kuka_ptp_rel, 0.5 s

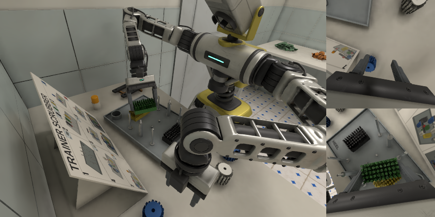R joints 114 53 -118 125 -78 48 -12, 374 -107 98, 10 45 -89, 97 -22 0, 94. L joints 94 48 -90 90 -87 93 -125, 490 250 112, 0 0 -100, -22 98 0, 62. Torso joints 356. Base. Camera 664 355 511, -51 -60 -61, -79 61 7

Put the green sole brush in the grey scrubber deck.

R: PTP_REL {A1 -9.46, A2 -11.30, A3 3.37, A4 -6.25, A5 4.61, A6 0.36, A7 -21.48}
R: GRIP(83.2)
L: PTP_REL {A1 -0.10, A2 -0.01, A3 -0.05, A4 0.05, A5 -0.08, A6 -0.11, A7 0.05}
SET_torso({t1 1.1})
